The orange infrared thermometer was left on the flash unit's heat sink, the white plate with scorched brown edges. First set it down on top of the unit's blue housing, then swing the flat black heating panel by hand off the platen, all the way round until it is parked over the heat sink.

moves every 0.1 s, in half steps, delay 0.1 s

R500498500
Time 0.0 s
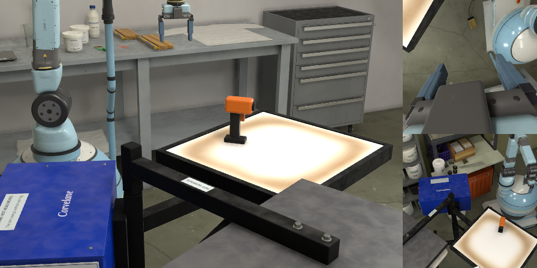C521 R477607775500600500402500478094e367540761

R508500493500498500500
R520504479500496500500
R536510460500486500500
R551514443500476500500
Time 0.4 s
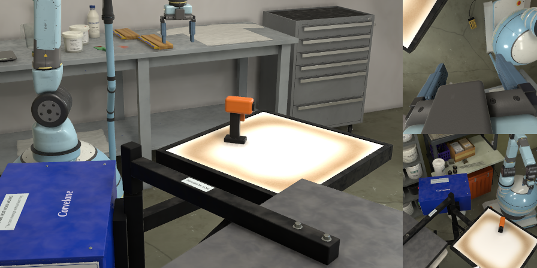C521 R480608772500600500403500476094e369540761

R559516436500468500500
R558514437500464500500
R553514439500462500500
R551514443498462499500
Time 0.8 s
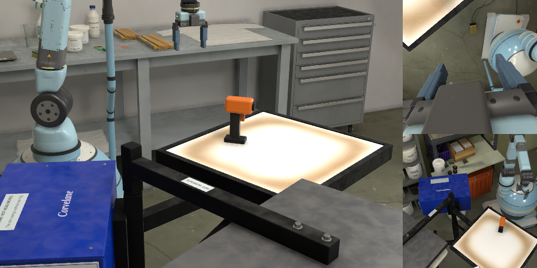C521 R492611759499600500411500454094e380541760

R549514446498462499500
R548512448500462500500
R549514446500462500500
R547514447500464500500
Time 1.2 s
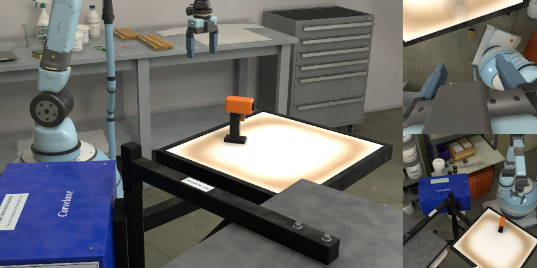C521 R502614747499600500428500431094e391543758

R547516447500464500500
R549516446499462497500
R554520442499462497500
R556524438500462500500
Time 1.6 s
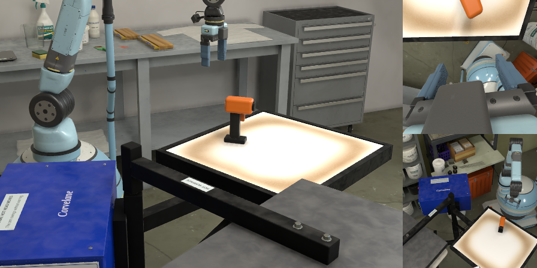C521 R511618737500600500446500416094e402547754

R556530438500468500500e564528479
R549534446500474500500
R537534462498484499500
R522532475
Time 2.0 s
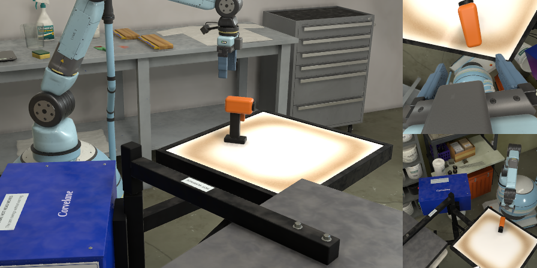C521 R523624725500600501468500405094e415552749

R507518490
R501508498500500500500
hold
hold
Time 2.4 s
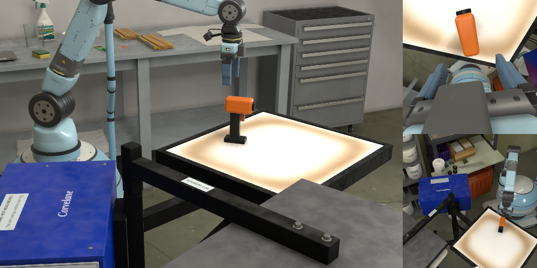C521 R526629721500600500470500404094e419554748

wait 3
R499496502
R499494502
hold
hold
R500500500
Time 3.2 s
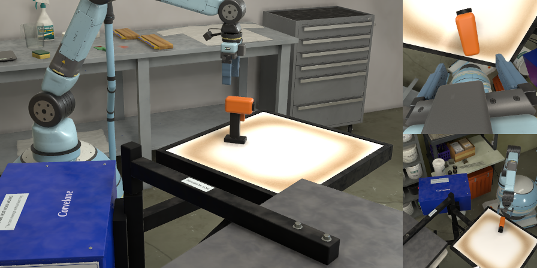C521 R526629721500600500470500404094e419554748

R506510496
R514526494
R522546491
R525562490500498500475
